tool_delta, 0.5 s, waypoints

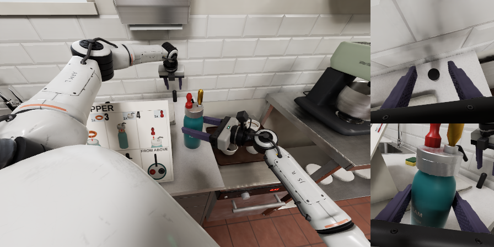R 24 346 389, -81 21 54, 56 1 83, 78. L -69 357 745, 0 86 52, 100 0 0, 66. Base. Head 43 41. Camera 1366, 0 66 75, 100 0 0

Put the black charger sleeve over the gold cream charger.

R500500500500500500489 L478501537500500500477 B500500500
